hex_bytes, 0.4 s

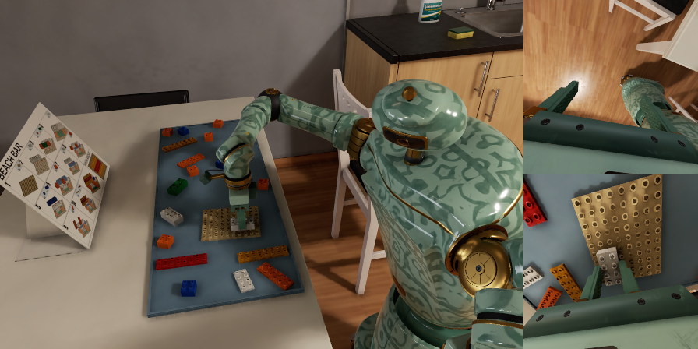R -88 747 883, 1 100 0, -7 0 100, 30. L 243 598 277, 0 100 0, -26 0 97, 110. Base. Camera 792, -3 56 83, 100 5 0

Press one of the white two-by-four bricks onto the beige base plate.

7FB803870800800800D01800800800800800800000800800800
